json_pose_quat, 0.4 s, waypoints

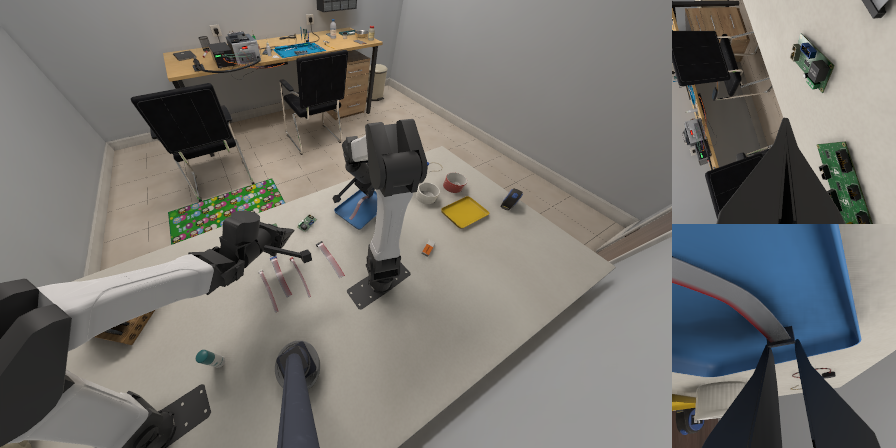R 356 -491 24, 0 -64 -77, 100 0 0, 16. L 297 -142 107, 58 -64 -50, -19 49 -85, 0. Camera -97 -41 638, 51 -34 -79, -55 -84 0
{"right": {"position": [0.356, -0.491, 0.024], "rotation": [0.239, 0.667, 0.664, -0.240], "gripper": 0.016}, "left": {"position": [0.297, -0.142, 0.107], "rotation": [0.221, -0.235, 0.833, -0.449], "gripper": 0.000}}

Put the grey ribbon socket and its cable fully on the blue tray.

{"right": {"position": [0.353, -0.489, 0.019], "rotation": [0.233, 0.666, 0.666, -0.241], "gripper": 0.032}, "left": {"position": [0.297, -0.143, 0.107]}}
